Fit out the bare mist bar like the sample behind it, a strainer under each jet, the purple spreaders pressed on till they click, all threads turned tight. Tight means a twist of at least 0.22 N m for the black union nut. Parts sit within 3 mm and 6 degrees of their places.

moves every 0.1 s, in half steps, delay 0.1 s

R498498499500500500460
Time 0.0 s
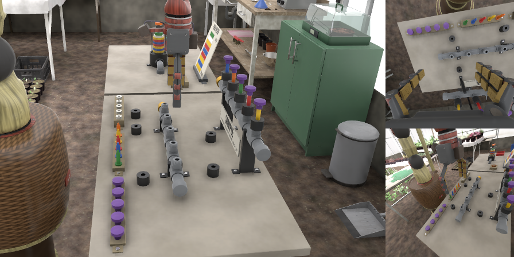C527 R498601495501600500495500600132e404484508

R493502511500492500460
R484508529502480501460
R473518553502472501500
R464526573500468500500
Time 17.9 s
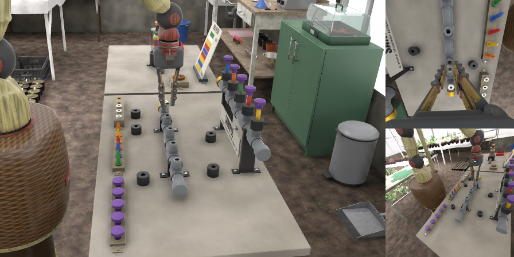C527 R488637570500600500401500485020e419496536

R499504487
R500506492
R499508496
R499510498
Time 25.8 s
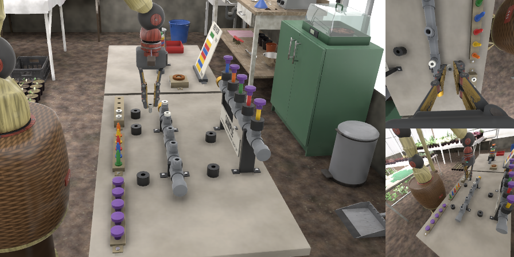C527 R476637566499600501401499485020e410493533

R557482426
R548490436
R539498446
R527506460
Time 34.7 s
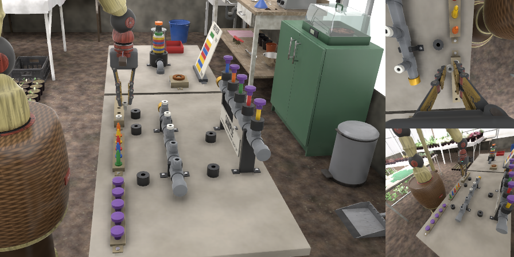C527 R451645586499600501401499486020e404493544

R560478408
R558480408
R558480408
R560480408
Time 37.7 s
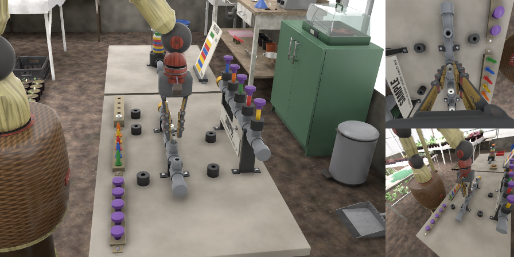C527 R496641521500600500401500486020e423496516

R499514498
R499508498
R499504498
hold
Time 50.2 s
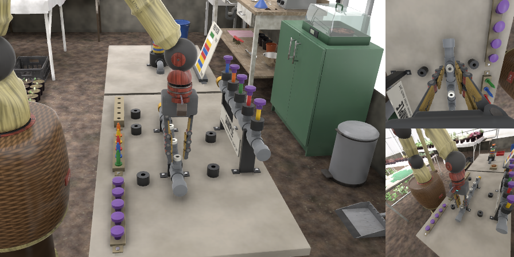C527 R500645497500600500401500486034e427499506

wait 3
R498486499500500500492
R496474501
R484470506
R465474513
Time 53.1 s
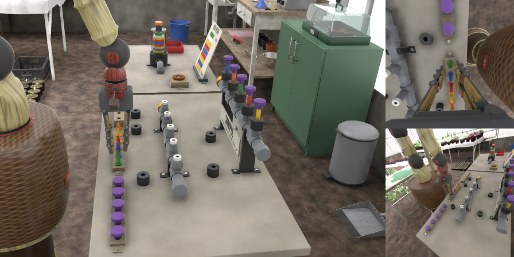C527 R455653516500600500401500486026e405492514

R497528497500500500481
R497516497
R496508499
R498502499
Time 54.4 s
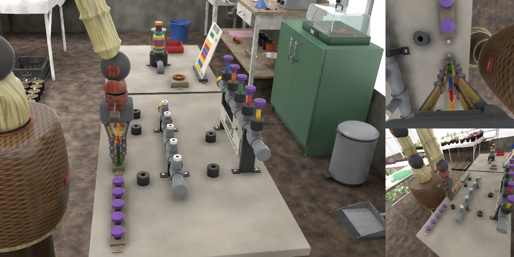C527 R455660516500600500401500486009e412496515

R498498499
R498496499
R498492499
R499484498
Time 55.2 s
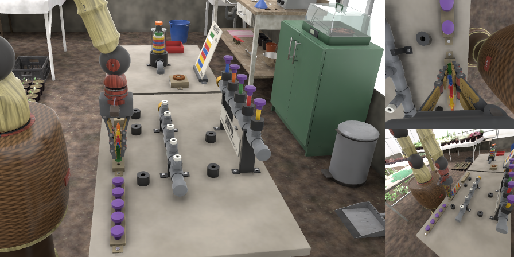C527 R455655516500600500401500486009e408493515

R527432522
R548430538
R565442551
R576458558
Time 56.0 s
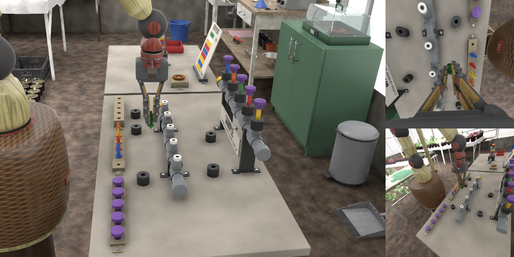C527 R480635536499600499401499486009e408490521

R554488539
R541498532
R527508522
R515510512
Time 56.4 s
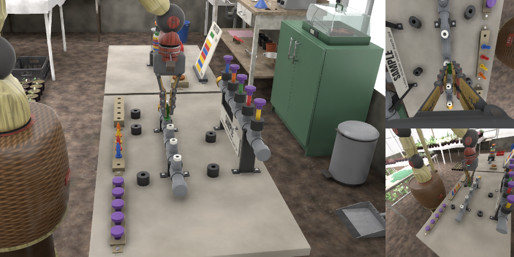C527 R491634545499600499401499486009e416492525

R505506503
R500502500
hold
hold
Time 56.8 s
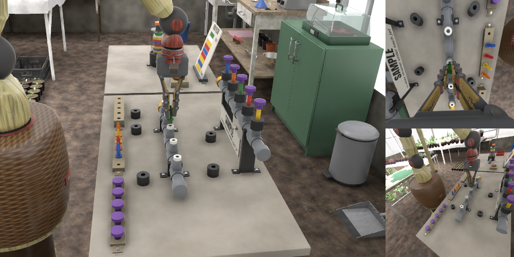C527 R492636546499600500401499486009e419494526

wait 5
R497496495
hold
hold
hold
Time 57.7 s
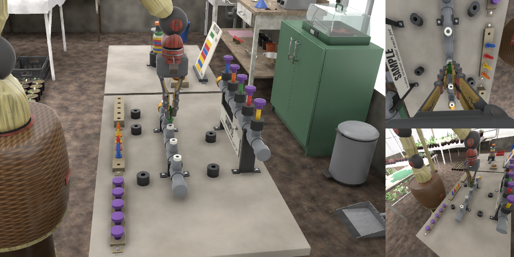C527 R492636546500600500401500486009e419494526

R500500494
R501502490
R499504489
R498504493
R497506497
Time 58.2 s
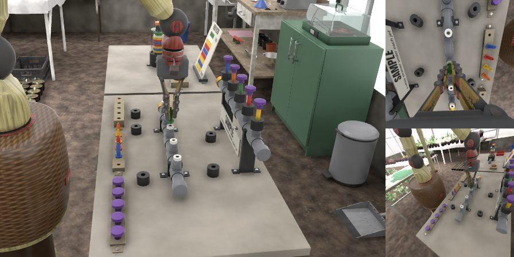C527 R493637545500600500401499486009e419494526

R499506498
R499506498
R499504498
R499504498
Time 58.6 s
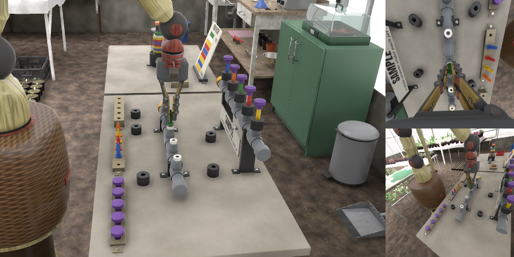C527 R492639545500600500401500486009e420495526

hold
hold
hold
hold
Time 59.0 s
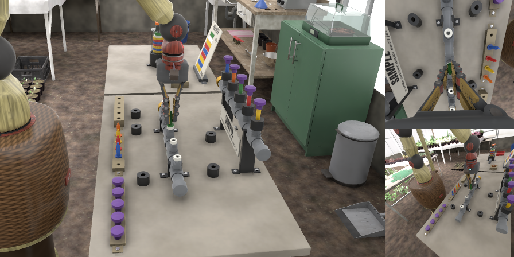C527 R493640545500600500401500486009e421496526

R499498498501500498517
hold
hold
hold
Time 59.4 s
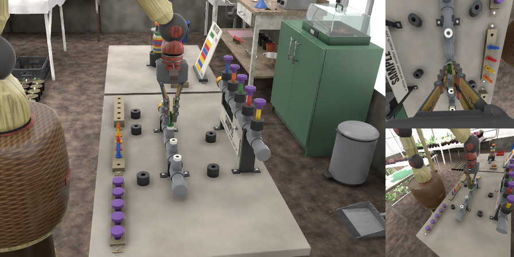C527 R493640545500600500401500486009e421496526

hold
hold
hold
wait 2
R496496499
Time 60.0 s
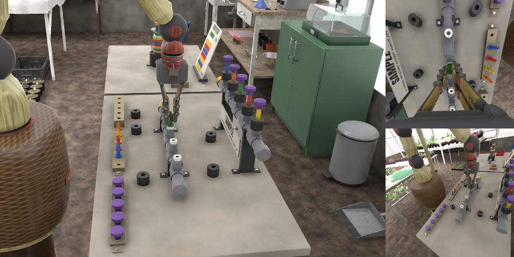C527 R493640544500600500401500486014e421496526

hold
hold
hold
hold
R499490498
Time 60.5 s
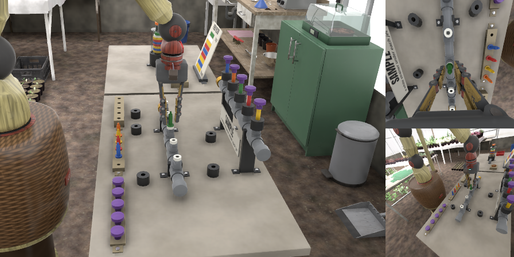C527 R492640545500600500401500486026e421495526

R499482498
R499472498
R499464498
R499458498
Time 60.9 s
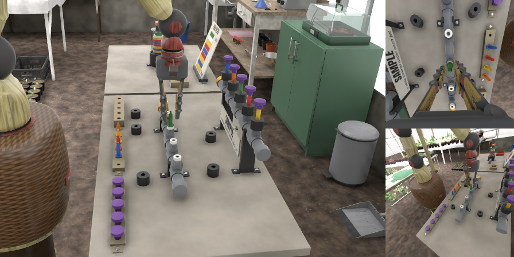C527 R493636545501600500401501486026e419494525

R494454498
R483454495
R467462493
R437492489
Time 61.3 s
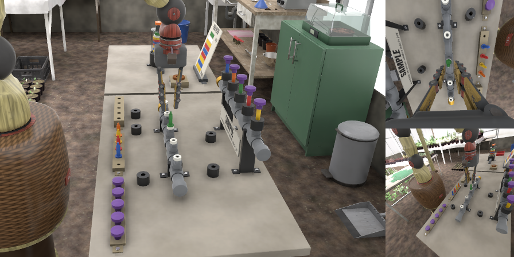C527 R490627544501600500401501486026e413491524

R412522487
R403544484
R407550483
R415550485
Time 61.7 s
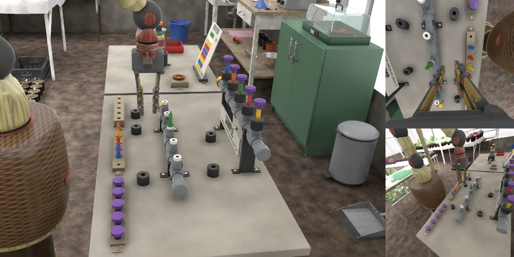C527 R473633541501600500401501486026e403488522

R423546487
R433538488
R445532489
R459526491
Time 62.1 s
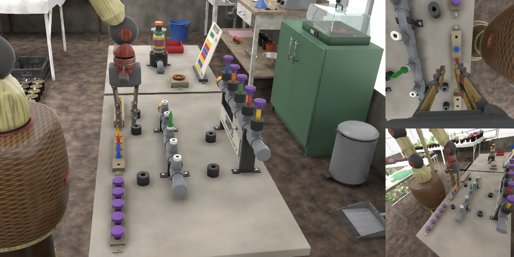C527 R457643539501600500401501486026e399488521

R471520494
R482512497
R490504497
R497500497
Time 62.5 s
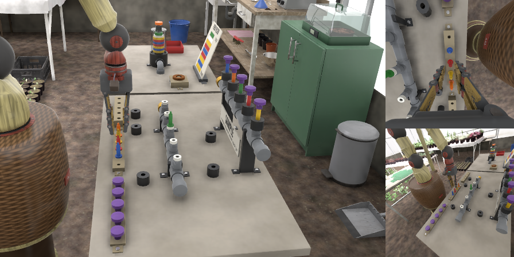C527 R452647538500600500401500486026e399489522

hold
hold
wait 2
R498510499
R498524501
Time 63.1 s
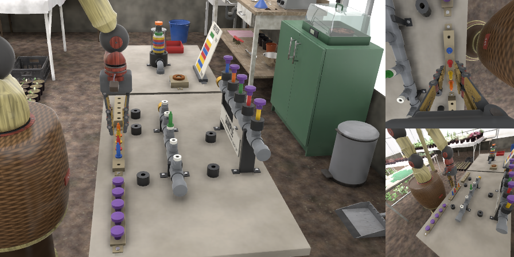C527 R452647538500600500401500486026e399489522

R496536499
R499540498
R497536497
R496530499500500500481
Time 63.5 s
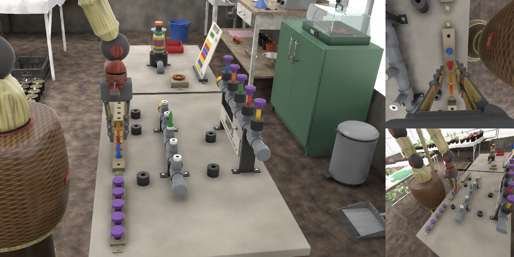C527 R452655538500600500401500486026e406493524

R498518499
R497508497
hold
R499498498
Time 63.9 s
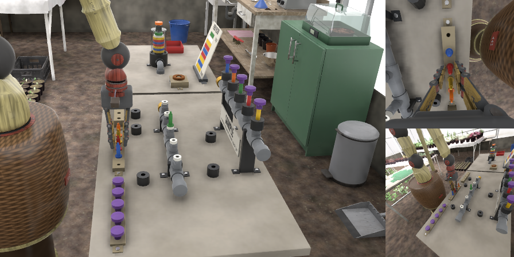C527 R452660539500600500401500486022e410496525

hold
hold
R498494499
R498488499500500500496
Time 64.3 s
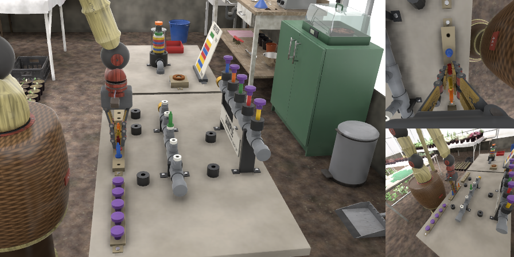C527 R452660538500600500401500486010e410496525

R499482498
R499476498
R501464496
R505452495
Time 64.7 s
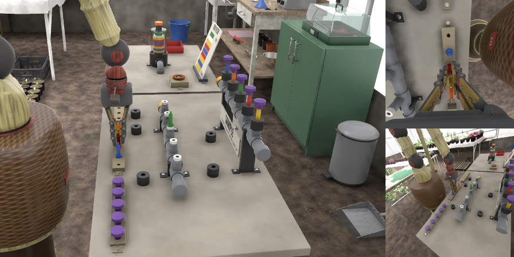C527 R452657538500600500401500486010e407494525

R522438489
R542430482
R567436473
R585450467
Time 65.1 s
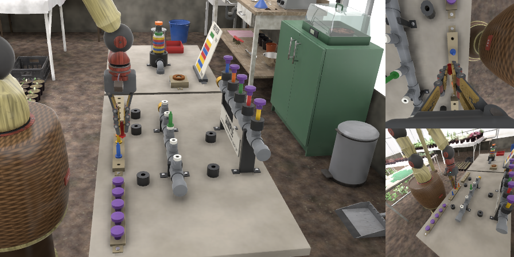C527 R457645537500600500401500486010e400489521

R595462463500500500500
R595468463
R588474464
R580478466
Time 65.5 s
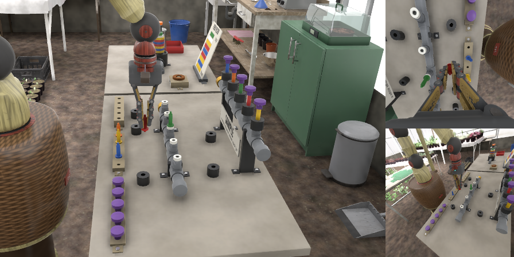C527 R476636530499600501401499486010e407489519

R568484471
R556492476
R542502482
R526510488
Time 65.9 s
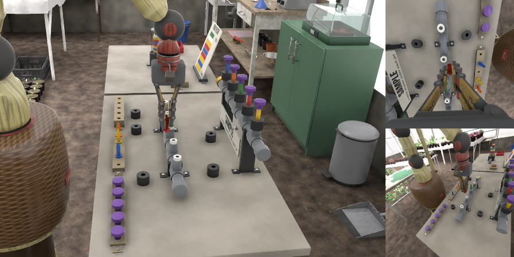C527 R492633524499600500401499486010e416492517

R512510493
R503504497
hold
hold
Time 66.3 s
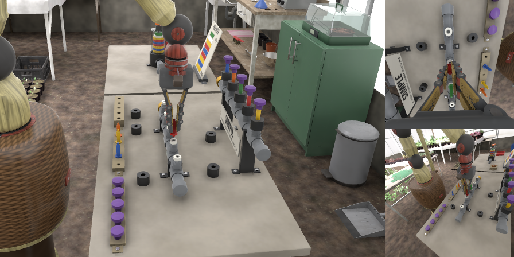C527 R496636522500600500401500486010e420494517

hold
R499498498
hold
hold
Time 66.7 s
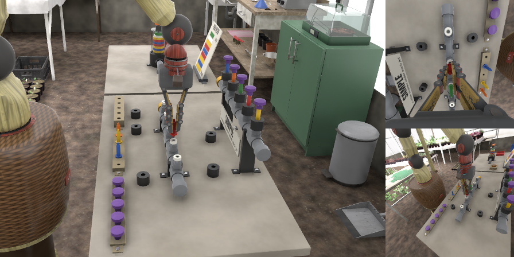C527 R496636522500600500401500486010e420494517

hold
R498498493
R499502489
R499504489
R500506492
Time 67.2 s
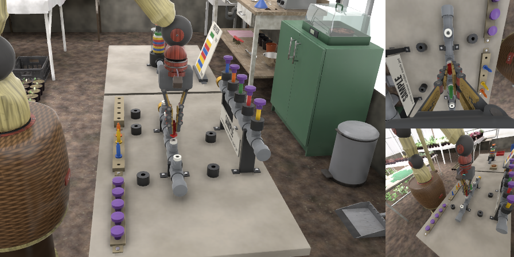C527 R496636521500600500401500486010e420494516

R499506496
R497508497
R496506499
R496506499
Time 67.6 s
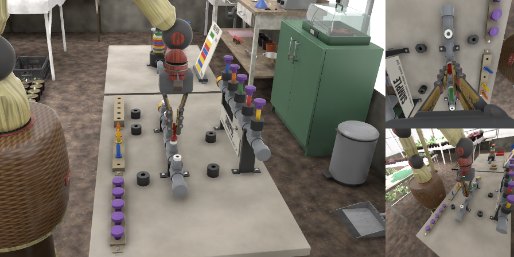C527 R496639520500600500401500486010e421495516

hold
R499502498
hold
hold
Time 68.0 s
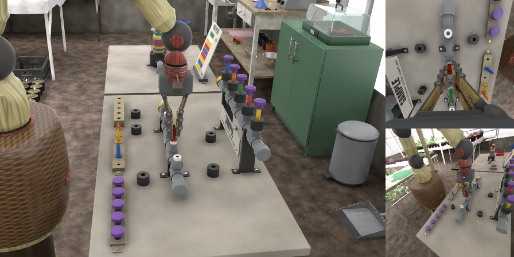C527 R496640521500600500401500486010e422496516

hold
R498496499500500500516
hold
hold
hold
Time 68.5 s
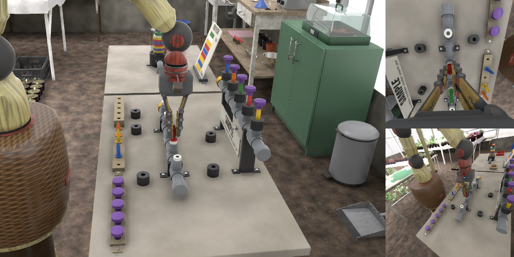C527 R496640521500600500401500486010e422496516

hold
hold
hold
hold
R499490498
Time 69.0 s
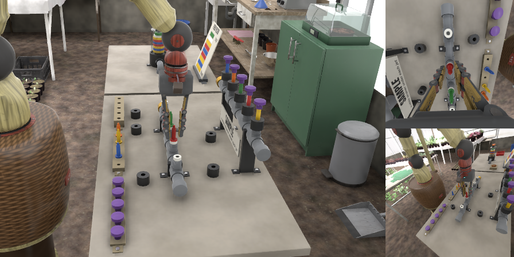C527 R496640521500600500401500486026e422496516

R499482498
R497472497
R497464497
R499458498
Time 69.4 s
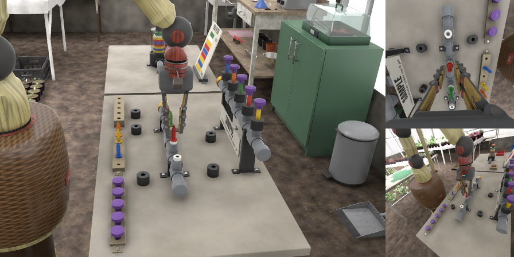C527 R496636521500600500401500486026e420494516

R496454499
R483454502
R464462505
R435492510
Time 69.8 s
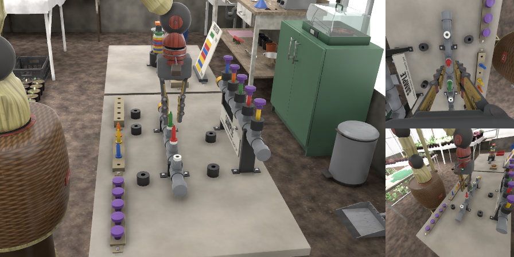C527 R494627521500600500401500486026e414491516

R410522513
R399544514
R401550515
R410550513
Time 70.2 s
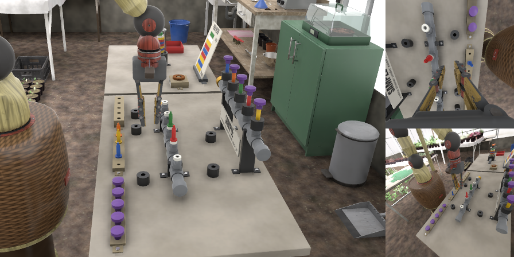C527 R475633524500600500401500486026e404488516

R418546511
R431540508
R443532505
R455524505
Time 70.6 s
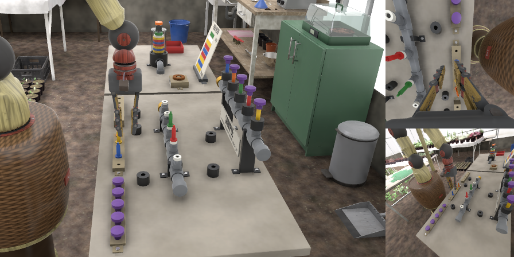C527 R459643527500600500401500486026e399488517

R468520504
R481512501
R492506500
hold
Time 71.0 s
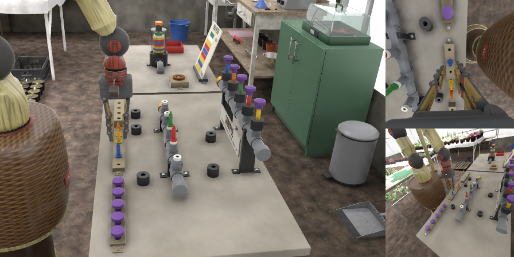C527 R454647527500600500401500486026e399489518

R497498497
hold
hold
hold
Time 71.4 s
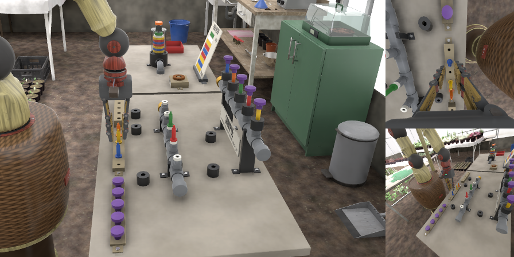C527 R453647527500600500401500486026e399489518

R499510498
R499524498
R499538498
R499540498
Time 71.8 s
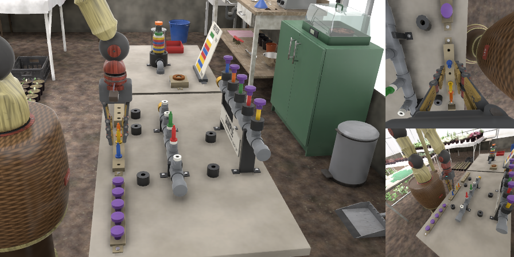C527 R453651527500600500401500486026e402491518

R497536497
R497528497501500498482
R497518497
R499508498
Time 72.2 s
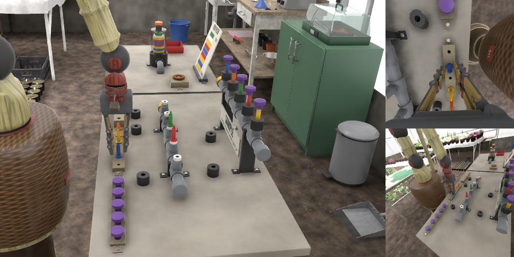C527 R453659527500600500401500486026e409495520

hold
hold
R498498499
hold
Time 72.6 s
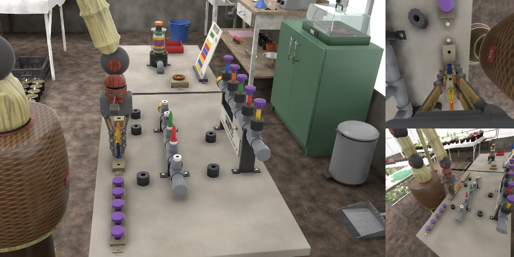C527 R453660527500600500401500486010e410496520

R499498498500500500496
R499498498500500500496
hold
hold
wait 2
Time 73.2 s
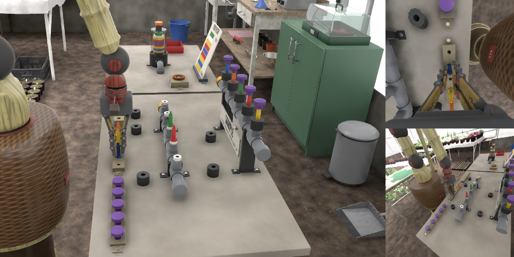C527 R453660527500600500401500486010e410496520

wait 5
R498494499
R498490499
R499482498
R500476500
R504470509
